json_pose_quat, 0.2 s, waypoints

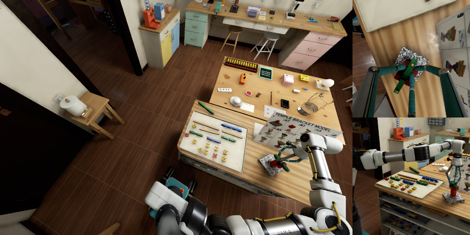R 631 -538 128, -9 3 -100, 79 -61 -9, 22, tips 0 -24 199, 13 9 198, -9 8 197. Base. Camera 137 23 1006, 41 25 -88, 50 -87 -1
{"arm": {"position": [0.631, -0.538, 0.128], "rotation": [0.031, -0.897, -0.439, 0.034], "gripper": 0.022, "thumb": [0.000, -0.024, 0.199], "index": [0.013, 0.009, 0.198], "middle": [-0.009, 0.008, 0.197]}, "base": [0.000, 0.000, 0.000]}

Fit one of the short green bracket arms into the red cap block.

{"arm": {"position": [0.630, -0.538, 0.127], "rotation": [0.031, -0.897, -0.439, 0.035], "gripper": 0.037, "index": [0.018, 0.011, 0.199], "middle": [-0.025, 0.014, 0.199]}}
